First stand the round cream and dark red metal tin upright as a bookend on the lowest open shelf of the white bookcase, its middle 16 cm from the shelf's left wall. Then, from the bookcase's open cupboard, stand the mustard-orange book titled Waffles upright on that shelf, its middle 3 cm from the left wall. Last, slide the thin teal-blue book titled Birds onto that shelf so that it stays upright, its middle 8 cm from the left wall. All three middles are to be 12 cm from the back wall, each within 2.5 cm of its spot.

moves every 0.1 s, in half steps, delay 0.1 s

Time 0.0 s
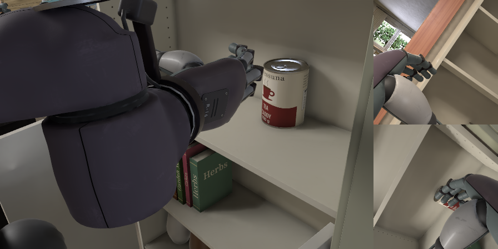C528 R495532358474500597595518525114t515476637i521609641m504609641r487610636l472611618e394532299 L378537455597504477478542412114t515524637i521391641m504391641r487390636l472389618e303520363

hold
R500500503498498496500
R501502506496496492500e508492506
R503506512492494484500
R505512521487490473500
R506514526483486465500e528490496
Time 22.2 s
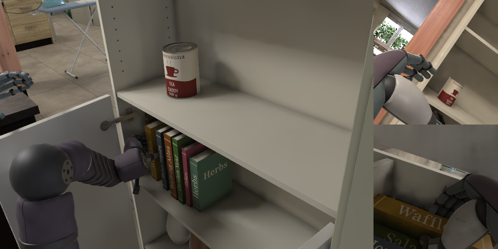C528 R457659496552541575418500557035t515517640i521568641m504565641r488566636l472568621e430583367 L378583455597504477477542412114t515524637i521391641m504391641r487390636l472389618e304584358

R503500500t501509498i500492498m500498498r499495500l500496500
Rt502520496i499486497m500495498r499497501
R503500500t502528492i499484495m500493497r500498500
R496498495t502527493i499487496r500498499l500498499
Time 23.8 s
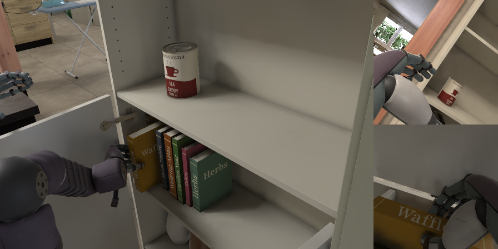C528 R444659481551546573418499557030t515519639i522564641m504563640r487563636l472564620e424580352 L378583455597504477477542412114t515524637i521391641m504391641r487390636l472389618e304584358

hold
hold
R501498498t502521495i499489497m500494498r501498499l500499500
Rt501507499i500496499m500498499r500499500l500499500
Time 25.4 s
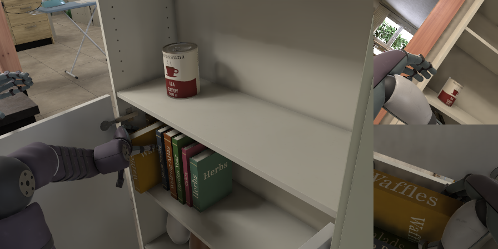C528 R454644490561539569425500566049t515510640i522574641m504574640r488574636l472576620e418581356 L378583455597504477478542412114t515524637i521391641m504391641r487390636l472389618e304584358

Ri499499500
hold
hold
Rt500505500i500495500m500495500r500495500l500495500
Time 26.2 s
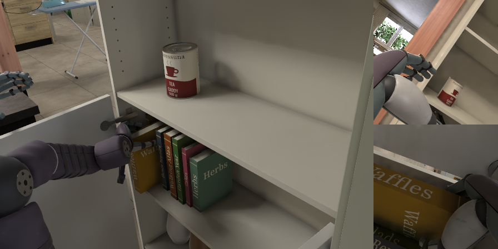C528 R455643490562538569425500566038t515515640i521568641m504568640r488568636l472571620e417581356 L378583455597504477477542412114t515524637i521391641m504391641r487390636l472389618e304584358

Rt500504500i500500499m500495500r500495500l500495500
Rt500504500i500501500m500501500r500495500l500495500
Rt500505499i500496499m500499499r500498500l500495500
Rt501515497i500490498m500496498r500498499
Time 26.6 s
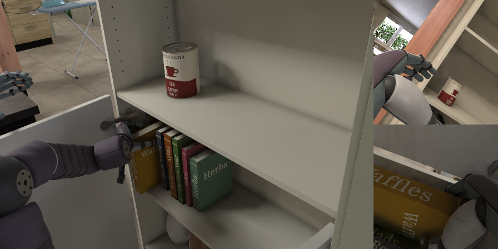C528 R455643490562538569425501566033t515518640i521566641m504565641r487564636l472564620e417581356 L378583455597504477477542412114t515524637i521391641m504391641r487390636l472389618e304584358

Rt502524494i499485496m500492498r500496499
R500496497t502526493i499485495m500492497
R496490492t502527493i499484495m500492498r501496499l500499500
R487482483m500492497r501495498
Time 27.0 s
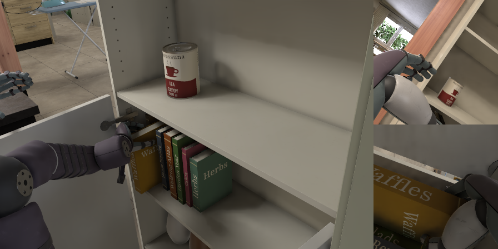C528 R455643490562538569425501566029t515520639i521564641m504564640r487564636l472561620e417581355 L378583455597504477477542412114t515524637i521391641m504391641r487390636l472389618e304584358

R470478463500498500500
R450474446498496499500m500492497r500496499
R436476429500494497500
R430474420500492497500
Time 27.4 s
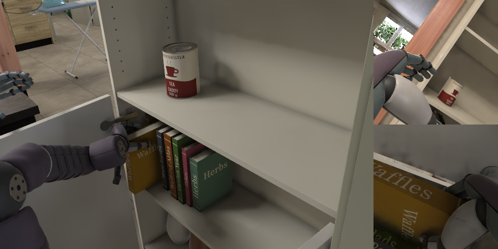C528 R450641485561539570424501565029t518520640i521564641m504563640r488562636l472561620e415580347 L378583455597504477477542412114t515524637i521391641m504391641r487390636l472389618e304584358

R429468407500492497500
R431458398501490498500t498527492r500496499
R435448392502488497500
R439436394502488497500
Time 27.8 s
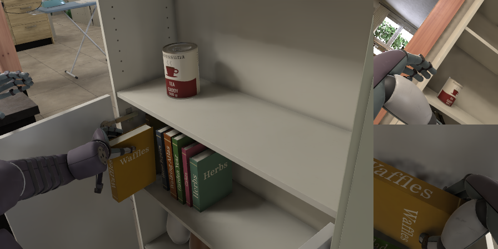C528 R438636470557538573421502561029t518520639i521564641m504563640r487562636l472561620e412581328 L378583455597504477477542412114t515524637i521391641m504391641r487390636l472389618e304584358

R451414415502490497500
R465390440501492498500t496526492i499483494
R479370468
R491360486501496498500
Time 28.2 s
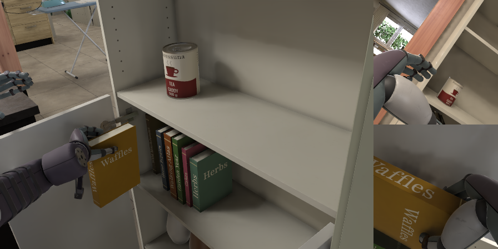C528 R430624458553537576417503556029t518520639i521564641m504563640r487562636l472561620e418584311 L378583455597504477477542412114t515524637i521391641m504391641r487390636l472389618e304584359

R495354496
R499354502501498498500
R499354502501498498500e534494515
R499356502
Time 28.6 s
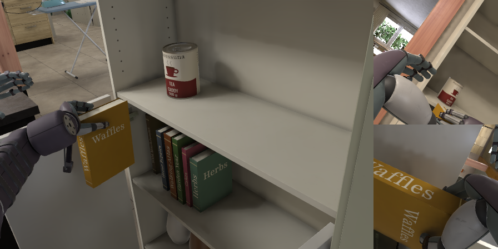C528 R429602458552537577417503555029t517520639i521564641m504563640r487562636l472561620e425583311 L378583455597504477477542412114t515524637i521391641m504391641r487390636l472389618e304584359

R499356502501498498500t496527493r501495498
R499356502
R499354502503496500500
R499356502
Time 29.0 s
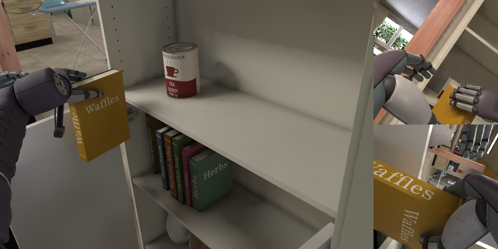C528 R429580458552537577416504554029t517519639i521564641m504563640r488562636l472561620e431582316 L378583455597504477478542412114t515524637i521391641m504391641r487390636l472389618e304584359

R499362502503496500500
R500376500e528490560
R500400497
R501428496
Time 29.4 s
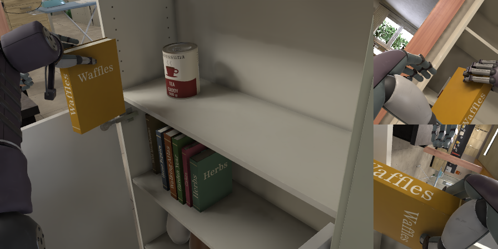C528 R429559459550537578415504552029t516519639i521564641m504563640r488562636l472561620e436580326 L378583455597504477478542412114t515524637i521391641m504391641r487390636l472389618e304584358

R501456496t495527492r500496498
hold
hold
hold
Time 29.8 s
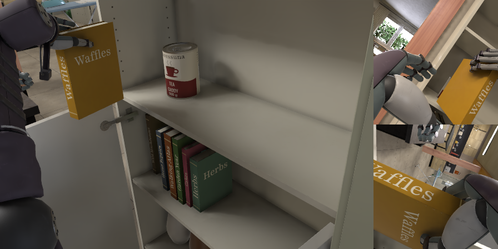C528 R429553459550537579415504552029t515519639i521564641m504563640r487563636l472561620e437580329 L378583455597504477477542412114t515524637i521391641m504391641r487390636l472389618e304584359

hold
hold
hold
hold
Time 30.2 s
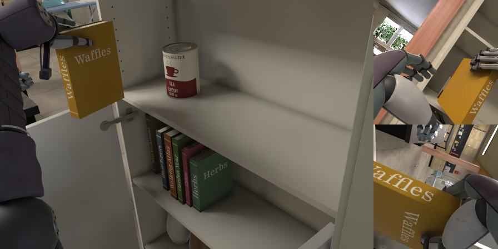C528 R429552459550536579415504552029t515519639i521564641m504563640r487563636l472561620e437580329 L378583455597504477477542412114t515524637i521391641m504391641r487390636l472389618e304584359

R499496494
hold
hold
hold
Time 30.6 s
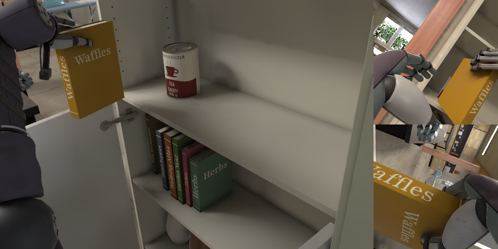C528 R429552459550536579415504552029t515519639i521564641m504563640r487563636l472561620e437580328 L378583455597504477477542412114t515524637i521391641m504391641r487390636l472389618e304584359

R506496505
R516498519
R532500545501502498500
R545504564501504498500
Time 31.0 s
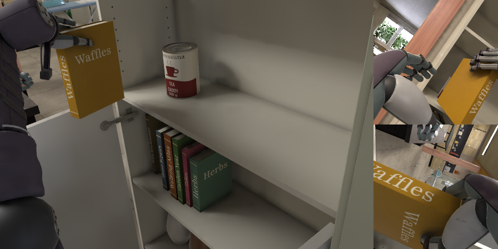C528 R430553461550536579415504552029t515519639i521564640m504563640r487563636l472561620e439580331 L378583455597504477477542412114t515524637i521391641m504391641r487390636l472389618e304584359

R546504566503504500500
R543502556
R536498543e527504542
R530496537e504500535
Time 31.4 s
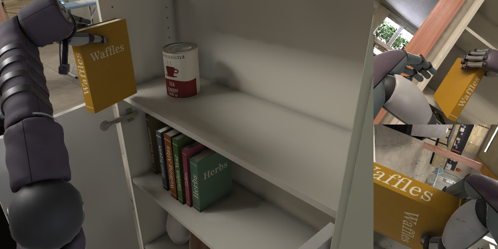C528 R437554471552536578416504554029t515519639i521564641m504563640r487563636l472561620e446580340 L378583455597504477478542412114t515524637i521391641m504391641r487390636l472389618e304584358

R531498539e478496531
R533498546e456496540
R539500555e444496551
R543502563e442500567
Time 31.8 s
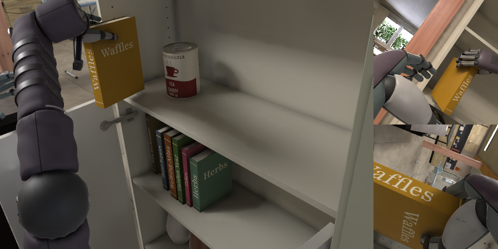C528 R442554478552536578416503554029t515519639i521564640m504563640r487563636l472561620e441580346 L378583455597504477477542412114t515524637i521391641m504391641r487390636l472389618e304584358

R548506570e451506578
R550508571e460512587
R541514556e472512566
R527518534e483508537
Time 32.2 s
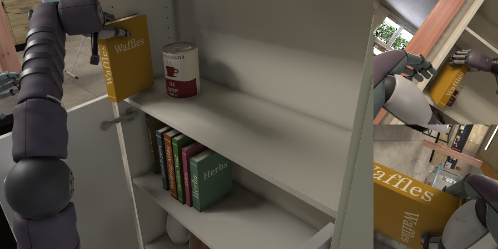C528 R449556490552536578416504554029t515519639i521564640m504563640r487563636l472561620e433581359 L378583455597504477478542412114t515524637i521391641m504391641r487390636l472389618e304584358

R513514512
hold
hold
R500498497
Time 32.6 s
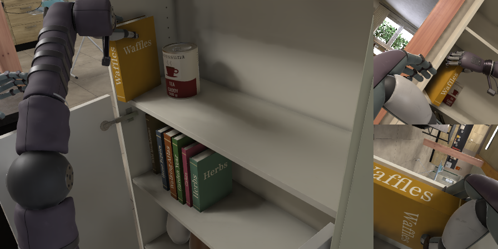C528 R452558493552535578416503554029t515519639i521564641m504563640r487563636l472561620e433581360 L378582455597504477477542412114t515524637i521391641m504391641r487390636l472389618e304584358

hold
hold
R501500498t498515497i499491498m500496499r501498499
Rt500501500i500499500m500499500r500499500
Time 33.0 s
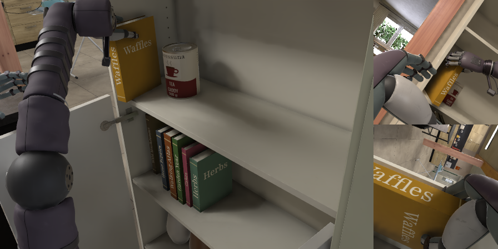C528 R452558493552535578416503554029t515519639i521563641m504563640r487563636l472561620e433581360 L378583455597504477477542412114t515524637i521391641m504391641r487390636l472389618e304584358

Rt500498500i500502500m500502500r500502500l500502500
R501500496t500497500i500504500m500504500r500504500l500505500
R497506488t500493500i500509500m500509500r500510500l500510500
R491514479t500493500l500511500
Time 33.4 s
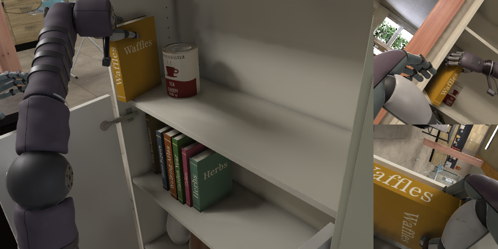C528 R452558493552535578416503554037t515515640i521567641m504567641r487566636l472564620e433581359 L378583455597504477477542412114t515524637i521391641m504391641r487390636l472389618e304584358

R483526465t500496500i500504500l500510500
R476536458e526490427
R470544453t500501500e522492422
R466550451e504494426
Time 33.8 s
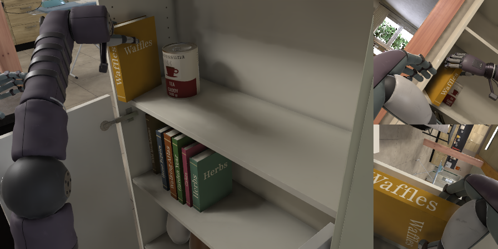C528 R449562488552535578416503554048t515510640i521573641m504573641r487573636l472576620e436579349 L378583455597504477477542412114t515524637i521391641m504391641r487390636l472389618e304584358

R463550449499498502500e483494428
R459552443
R460554439499498502500
R480556439496494505500
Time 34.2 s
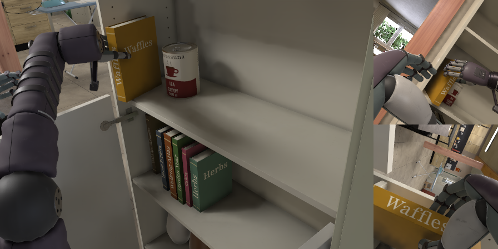C528 R443571480551535579415503553047t515511640i521573641m504573641r487573636l472576620e432579337 L378582455597504477477542412114t515524637i521391641m504391641r487390636l472389618e304584359

R505556442494488508500
R531550453493484510500
R543544472491484509500
R543530502493488507500
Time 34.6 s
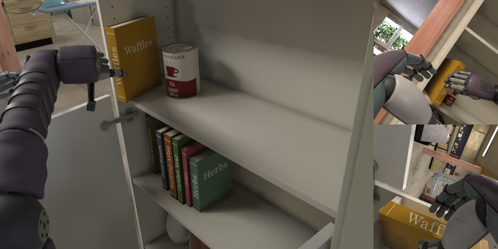C528 R443580472544539581412501548047t515511640i521573641m504573641r487573636l472576620e437580329 L378583455597504477477542412114t515524637i521391641m504391641r487390636l472389618e304584359

R536516529
R530506551
R527502559
R524500562
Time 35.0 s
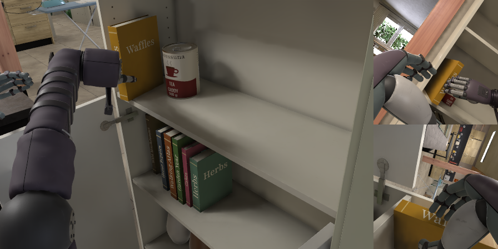C528 R448583476540542581410500544047t515511640i521573641m504573641r487573636l472576620e445580335 L378583455597504477478542412114t515524637i521391641m504391641r487390636l472389618e304584358

R524498562
R524496562
R525496560
R523496554r500501500
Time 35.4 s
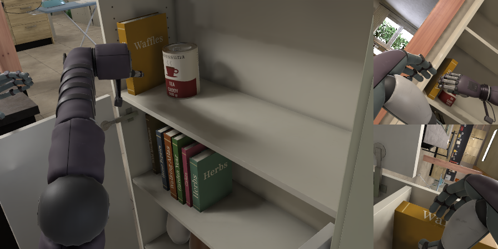C528 R452583487540543581410501544047t515511640i521573641m504573641r487573636l472576620e457583345 L378583455597504477478542412114t515524637i521391641m504391641r487390636l472389618e304584358

R517496545
R511498530
R505498514
R494498495
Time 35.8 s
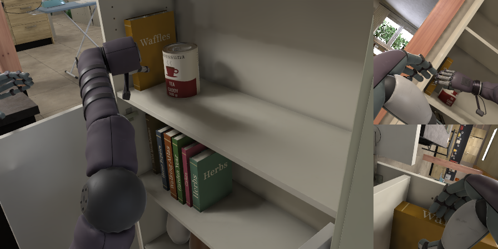C528 R455583494540543581410500544047t515511640i521573641m504573641r488574636l472576620e464587352 L378583455597504477478542412114t515524637i521391641m504391641r487390636l472389618e304584358

R481498479
R465502453
R453508429r500499500
R447514410
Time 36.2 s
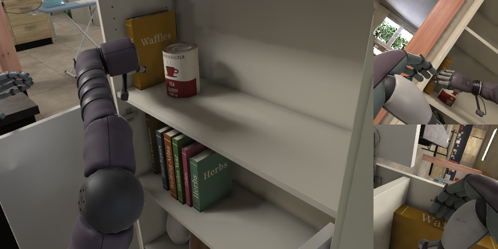C528 R452583490540542581410500544047t515511640i521573641m504573641r487574636l472576620e457583346 L378583455597504477477542412114t515524637i521391641m504391641r487390636l472389618e304584358

R442518399
R451514408
R465510425
R481506452
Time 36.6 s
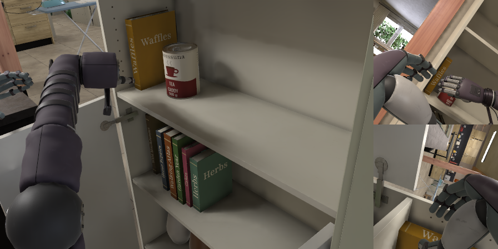C528 R443586476540541582410500544047t515511640i521573641m504573641r488573636l472576620e441580331 L378582455597504477477542412114t515524637i521391641m504391641r487390636l472389618e304584359

hold
hold
hold
hold
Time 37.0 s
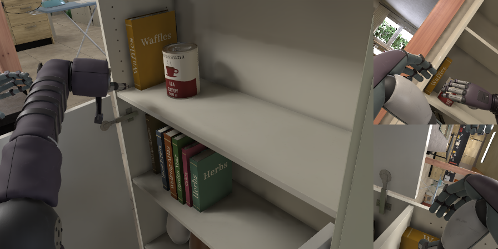C528 R441587471540542581410500544047t515511640i521573641m504573641r488573636l472576620e439580328 L378583455597504477477542412114t515524637i521391641m504391641r487390636l472389618e304584359

hold
R502510497t500505500i500494500m500495500r500495500l500495500
R505524494500504500500
R508554489501508498500i500494500m500495500r500495500l500495500
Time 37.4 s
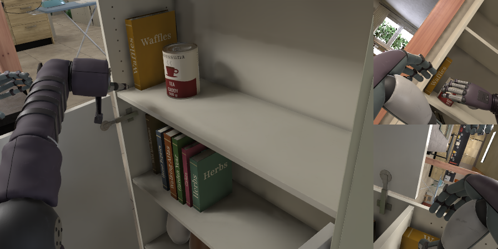C528 R442588471540542581410500544041t515513640i521569641m504570641r487570636l472573620e439580327 L378583455597504477477542412114t515524637i521391641m504391641r487390636l472389618e304584359

R512580484503514500500t500504500i500496500m500496500r500496500l500496500
R516606477504518498500t500504500
R520622475504520498500t500501500
R523630472504522498500t500507499i500496499m500497499
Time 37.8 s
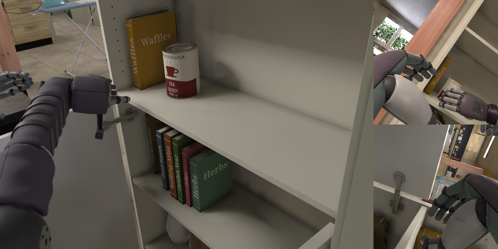C528 R444600469546541579414500551032t515518640i521564641m504565641r488566636l472569620e433580323 L378583455597504477477542412114t515524637i521391641m504391641r487390636l472389618e304584359

R523632472504522498500t500501500i500500499m500499500
R523634472502524497500i500501500
R524634473502524497500
R525634476502522497500
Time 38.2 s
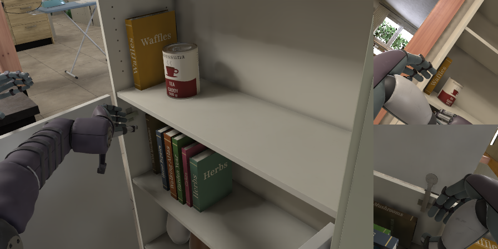C528 R448621465556539573421500561029t515520640i521564640m504564641r488565636l472568620e424581321 L378582455597504477477542412114t515524637i521391641m504391641r487390636l472389618e304584359

R527632480502520497500
R531628491502518497500
R538622505502514497500e510490579
R545608520501510498500
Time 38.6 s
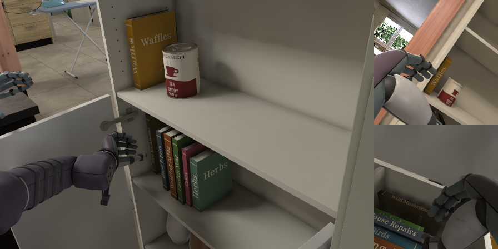C528 R453642462565536567428501570030t515519640i521564641m504564641r488565636l472568620e418580330 L378582455597504477478542412114t515524637i521391641m504391641r487390636l472389618e304584359

R547592531
R541568529
R531546525
R518524513502500501500
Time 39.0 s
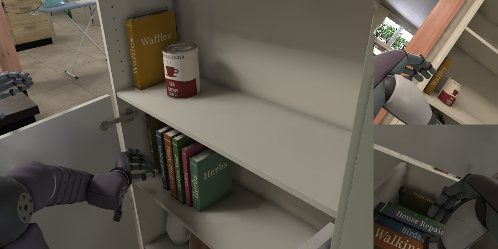C528 R460657467567536564431501572030t515519640i521564641m504564641r488565636l472568620e428579343 L378583455597504477478542412114t515524637i521391641m504391641r487390636l472389618e304584358

R508510506
hold
hold
hold
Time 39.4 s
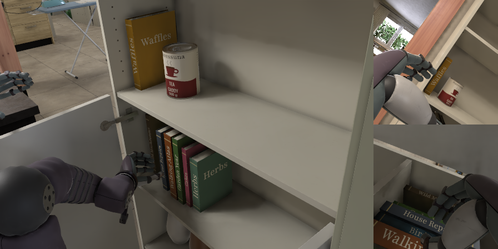C528 R461659468567536565431500572030t515519640i521564641m504564641r488565636l472568620e431579345 L378583455597504477477542412114t515524637i521391641m504391641r487390636l472389618e304584358

hold
hold
R508498503
R516498509
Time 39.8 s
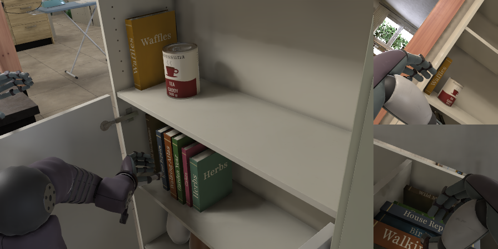C528 R461659468567536565431500572030t515519640i521564641m504564641r488565636l472568620e431579345 L378583455597504477477542412114t515524637i521391641m504391641r487390636l472389618e304584359

R526498519
R534498525
R536498526
R532498523
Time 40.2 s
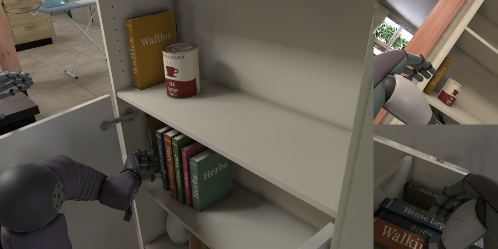C528 R465659471567536565431500572030t515519640i521564641m504564641r488565636l472568620e436579348 L378583455597504477478542412114t515524637i521391641m504391641r487390636l472389618e304584359

R528496523
R529498521
R528498520
R525498516
